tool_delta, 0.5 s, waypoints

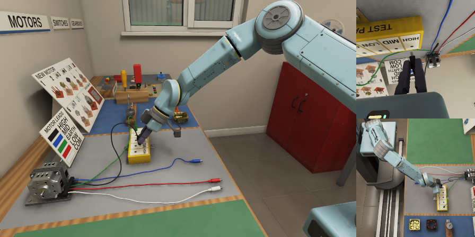R -121 346 545, -59 78 -21, 33 -1 -94, 10. Camera 1231, 0 44 90, 100 -1 0

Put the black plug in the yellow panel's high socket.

R493499516500485499490
